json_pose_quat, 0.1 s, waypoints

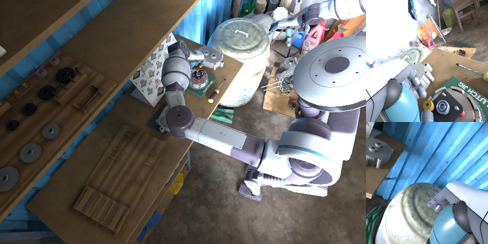R 300 -654 151, 0 0 -100, 94 -35 0, 119, tips 21 -14 152, 30 130 154, 6 130 155. L 694 -258 99, 0 0 -100, 44 90 0, 15, tips 24 -33 133, 26 -83 135, 9 -54 92. Base. Camera 324 556 1185, 23 -37 -90, -89 -44 -5
{"right": {"position": [0.300, -0.654, 0.151], "rotation": [0.000, -0.821, -0.570, 0.002], "gripper": 0.119, "thumb": [0.021, -0.014, 0.152], "index": [0.030, 0.130, 0.154], "middle": [0.006, 0.130, 0.155]}, "left": {"position": [0.694, -0.258, 0.099], "rotation": [0.000, -0.224, -0.974, -0.001], "gripper": 0.015, "thumb": [0.024, -0.033, 0.133], "index": [0.026, -0.083, 0.135], "middle": [0.009, -0.054, 0.092]}, "base": [0.000, 0.000, 0.000]}

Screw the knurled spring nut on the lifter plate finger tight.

{"right": {"position": [0.299, -0.653, 0.151], "rotation": [0.000, -0.821, -0.570, 0.003]}, "left": {"position": [0.695, -0.256, 0.099], "rotation": [-0.003, 0.054, -0.999, 0.004], "index": [0.025, -0.083, 0.135]}, "base": [0.000, -0.001, 0.001]}
